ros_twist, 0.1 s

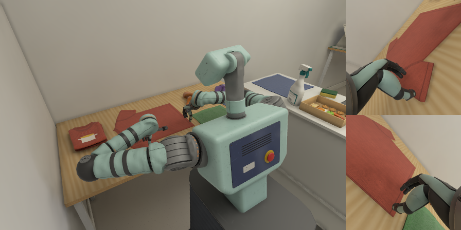R 525 -79 836, -1 0 -100, 100 0 -1, 36, tips 12 15 104, 18 64 105, 4 63 105. L 447 219 839, -1 0 -100, -100 0 1, 43, tips 13 -11 104, 18 -67 105, 4 -67 105. Base. Camera -327 466 1523, 74 -39 -55, -48 -87 -4

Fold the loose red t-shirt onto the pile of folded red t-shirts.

right_twist: {linear: {x: -0.002, y: 0.001, z: -0.006}, angular: {x: 0.00, y: -0.04, z: 0.00}}
right_gripper: {position: 0.036}
right_thumb: {thumb_x: 0.000, thumb_y: 0.000, thumb_z: 0.000}
right_index: {index_x: 0.000, index_y: 0.000, index_z: 0.000}
right_middle: {middle_x: 0.000, middle_y: 0.000, middle_z: 0.000}
left_twist: {linear: {x: -0.003, y: -0.001, z: -0.010}, angular: {x: 0.01, y: -0.04, z: 0.00}}
left_gripper: {position: 0.044}
left_thumb: {thumb_x: 0.000, thumb_y: 0.000, thumb_z: 0.000}
left_index: {index_x: 0.000, index_y: 0.000, index_z: 0.000}
left_middle: {middle_x: 0.000, middle_y: 0.000, middle_z: 0.000}
cmd_vel: {linear: {x: 0.000, y: 0.000}, angular: {z: 0.00}}
